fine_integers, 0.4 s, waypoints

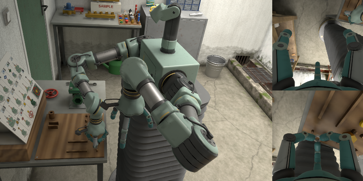R 356 54 43, 0 0 -100, -24 -97 0, 15, tips 0 -16 133, 13 7 133, -14 8 132. L 278 300 365, 0 0 -100, 50 -87 0, 142, tips 0 82 147, 71 -41 147, -71 -41 147. Base. Camera 487 890 967, -29 -77 -57, -95 29 9
35629,5403,4294,-31166,3803,-67,1538,0,-1593,13288,1326,711,13259,-1408,777,13237,27815,30024,36537,30348,8055,-10,14210,0,8200,14657,7109,-4105,14653,-7109,-4104,14653,0,0,0

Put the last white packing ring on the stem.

36771,-8244,11181,-31227,3531,37,96,0,-893,12789,497,285,12706,-638,275,12687,27817,29881,36575,30364,8054,-5,14210,0,8202,14656,7109,-4105,14653,-7109,-4104,14653,5,0,-1
